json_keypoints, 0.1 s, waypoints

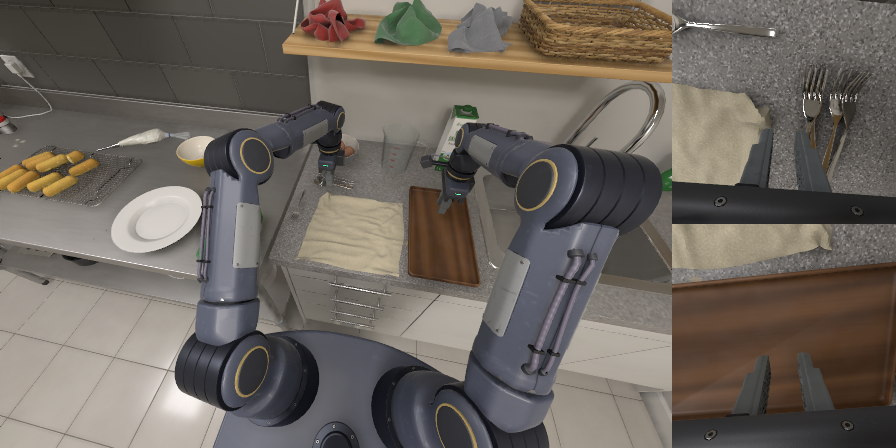R 569 -199 84, 0 0 -100, 100 0 0, 25. L 638 153 59, 0 0 -100, 100 1 0, 19. Base. Head 11 54. Camera 47 14 635, 58 12 -81, 20 -98 0
{"right": {"points": [569.6, -198.8, 204.3, 546.8, -199.2, 84.4, 591.3, -199.1, 84.2]}, "left": {"points": [638.4, 153.6, 178.6, 657.5, 153.5, 58.6, 618.5, 153.2, 58.7]}, "base": [0.0, 0.0, 0.000], "head": [0.199, 0.937]}

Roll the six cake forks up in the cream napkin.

{"right": {"points": [571.9, -198.7, 204.3, 548.9, -199.6, 84.5, 593.5, -199.4, 84.2]}, "left": {"points": [662.4, 148.6, 168.5, 682.2, 148.6, 48.5, 643.2, 148.4, 48.4]}, "base": [0.4, -0.6, 0.001]}
